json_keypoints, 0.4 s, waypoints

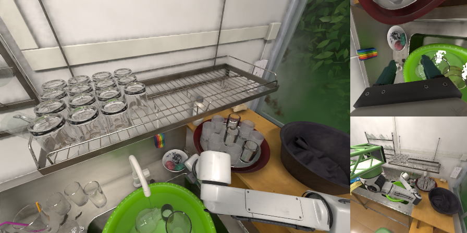R 825 29 487, 50 5 -86, -76 -45 -47, 68. Base. Head -15 38. Camera 526 172 1014, 76 -21 -62, -26 -97 0
{"arm": {"points": [765.2, 22.8, 590.6, 858.5, 48.7, 507.2, 791.8, 9.2, 466.4]}, "base": [0.0, 0.0, 0.000], "head": [-0.263, 0.663]}

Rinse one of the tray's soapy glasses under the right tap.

{"arm": {"points": [718.0, -15.6, 634.9, 815.1, -13.2, 552.0, 751.0, -64.6, 521.6]}, "base": [0.0, 0.1, 0.000]}
